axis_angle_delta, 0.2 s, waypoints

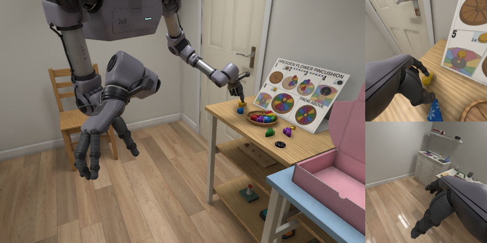R 340 -370 254, 34 -11 -93, -6 -99 10, 96, tips 15 -12 123, 26 105 124, 5 106 125, -16 106 122, -40 102 103. L 264 608 60, 37 10 -93, 45 -89 9, 28, tips 15 -17 124, 23 -76 126, 5 -43 74, -11 -40 66, -27 -38 59. Base. Camera 706 -634 566, -51 73 -45, 83 56 -1

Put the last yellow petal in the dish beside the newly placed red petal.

right position: 0.0 0.0 0.0; rotation: -0.94 -0.08 -0.34 0.1
left position: -1.8 2.2 -0.6; rotation: 0.13 -0.22 -0.97 1.1; thumb: 0.0 0.0 0.0; index: 0.0 0.0 0.0; middle: 0.0 0.0 0.0; ring: 0.0 0.0 0.0; little: 0.0 0.0 0.0
base: 0.0 0.0 0.0
